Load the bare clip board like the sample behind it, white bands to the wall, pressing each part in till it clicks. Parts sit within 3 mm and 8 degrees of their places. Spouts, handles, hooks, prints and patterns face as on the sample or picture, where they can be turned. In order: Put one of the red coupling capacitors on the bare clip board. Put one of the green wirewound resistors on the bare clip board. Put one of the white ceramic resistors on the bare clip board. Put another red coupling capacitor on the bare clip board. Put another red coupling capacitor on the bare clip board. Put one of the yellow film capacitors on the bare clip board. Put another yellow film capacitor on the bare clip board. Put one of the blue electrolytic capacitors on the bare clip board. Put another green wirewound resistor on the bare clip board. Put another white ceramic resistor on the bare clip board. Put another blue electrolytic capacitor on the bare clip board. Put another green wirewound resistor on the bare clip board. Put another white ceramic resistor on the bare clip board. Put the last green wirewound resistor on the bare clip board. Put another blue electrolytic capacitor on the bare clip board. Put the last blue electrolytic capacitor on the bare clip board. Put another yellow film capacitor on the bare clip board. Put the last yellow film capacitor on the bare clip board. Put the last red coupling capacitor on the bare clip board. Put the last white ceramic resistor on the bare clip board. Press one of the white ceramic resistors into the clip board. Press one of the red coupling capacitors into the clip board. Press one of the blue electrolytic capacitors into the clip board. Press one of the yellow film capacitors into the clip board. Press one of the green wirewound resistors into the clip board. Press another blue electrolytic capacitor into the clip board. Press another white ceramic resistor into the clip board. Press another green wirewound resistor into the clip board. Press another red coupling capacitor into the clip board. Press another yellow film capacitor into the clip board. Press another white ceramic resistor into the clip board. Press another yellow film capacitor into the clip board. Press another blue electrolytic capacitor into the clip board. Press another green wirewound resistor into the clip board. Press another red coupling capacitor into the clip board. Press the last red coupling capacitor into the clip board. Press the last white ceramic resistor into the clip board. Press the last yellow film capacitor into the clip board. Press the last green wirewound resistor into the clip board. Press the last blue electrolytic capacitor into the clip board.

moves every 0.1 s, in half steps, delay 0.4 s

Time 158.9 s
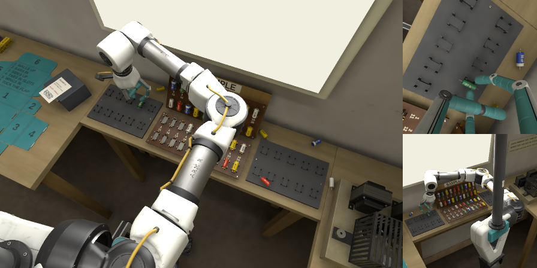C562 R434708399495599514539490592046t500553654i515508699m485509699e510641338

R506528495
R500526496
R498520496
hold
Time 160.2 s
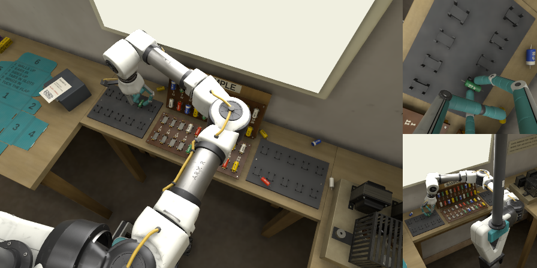C562 R436715398495599514539489592041t500553654i512507699m488507700e512644337

Ri494498500m506497499
Ri493498498m507497498
Ri492499497
hold
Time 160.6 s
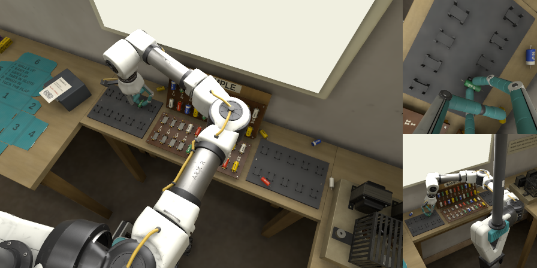C562 R436715399495599514539489592039t500553654i511506700m489506700e512644337

hold
hold
R497492499
R497486499
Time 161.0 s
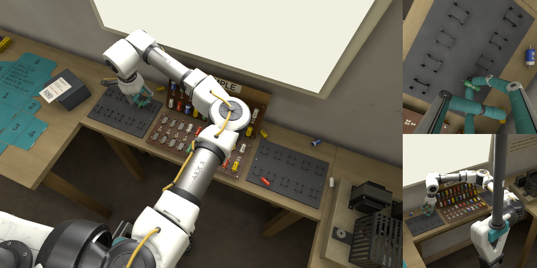C562 R436714399495599514539489592038t500553654i510505700m490505700e512644337

R497476499
R501470497
R509462491
R523458483499500498500
R546458466498500495500
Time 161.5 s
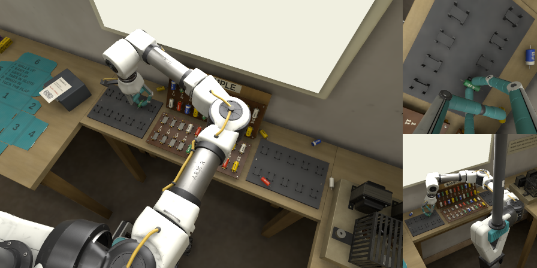C562 R436714399495599514539490592038t500553654i510505700m490504700e512644337

R571462448497500493500
R595472433496500491500
R608482423496500491500
R610496422495498489500
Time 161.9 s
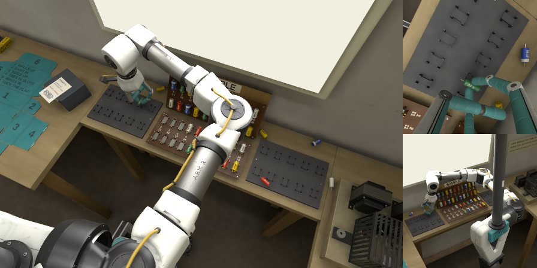C562 R436710398495599514539489592038t500553654i510505700m490504700e513642336

R601508426495498489500
R581520442
R559526456
R534522474497500497500
